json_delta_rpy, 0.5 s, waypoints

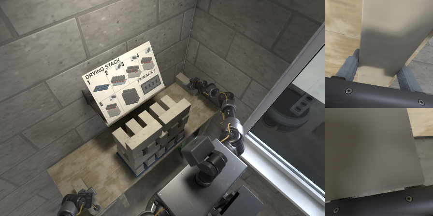R 692 -681 773, 84 -9 -53, -1 98 -19, 60. L 466 410 764, 40 0 -92, 0 100 0, 60. Base. Camera 28 297 2068, 38 -41 -83, -67 -74 5

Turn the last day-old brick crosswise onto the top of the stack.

{"right": {"position": {"x": -24.4, "y": 27.9, "z": 94.0}, "rotation": {"roll": 3.7, "pitch": -0.1, "yaw": 5.8}, "grip": 0.45}, "left": {"position": {"x": -4.5, "y": -25.5, "z": 96.8}, "rotation": {"roll": 0.0, "pitch": -0.1, "yaw": -0.4}, "grip": 0.45}}
